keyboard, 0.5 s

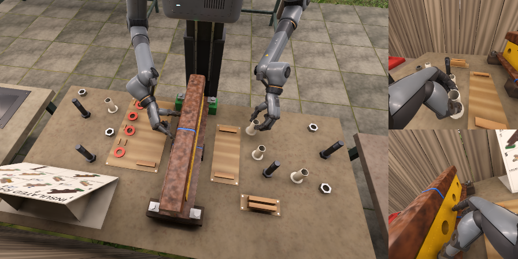R -74 682 420, 86 50 -13, -21 11 -97, 67, tips 17 -10 123, 29 103 125, 6 44 75, -13 40 67. L 258 697 445, -51 83 -22, -37 1 93, 24, tips 17 -25 123, 25 -65 124, 6 -65 125, -13 -41 57. Base. Camera 795, 0 86 51, 100 0 0

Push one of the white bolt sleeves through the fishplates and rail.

L> a12 r3 s14 i1 e6 l6 x15 thumb 0 -2 -1 middle 0 0 -1 ring 0 -2 -1
